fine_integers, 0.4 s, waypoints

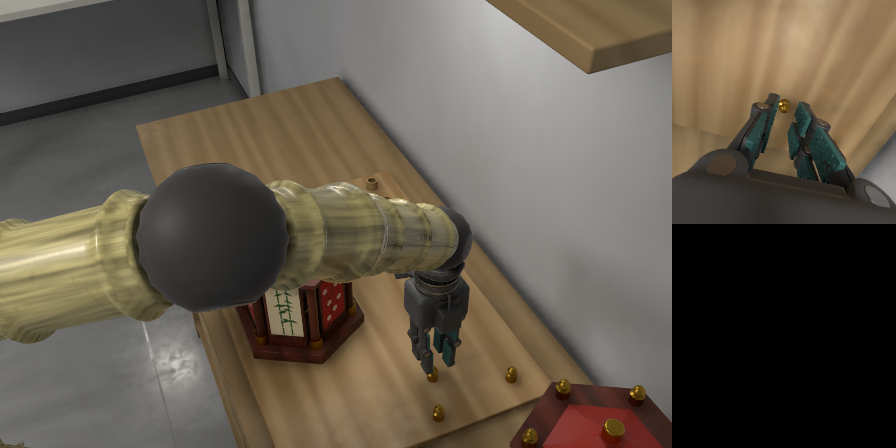R 789 -430 78, 0 -1 -100, 97 -24 0, 24. Base. Camera 274 -974 974, 41 64 -65, 81 -58 -5
78946,-42967,7788,24673,19414,-124,2401,0,0,0

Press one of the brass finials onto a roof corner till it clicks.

79005,-43046,4621,24672,19406,-109,2400,-2,2,-2
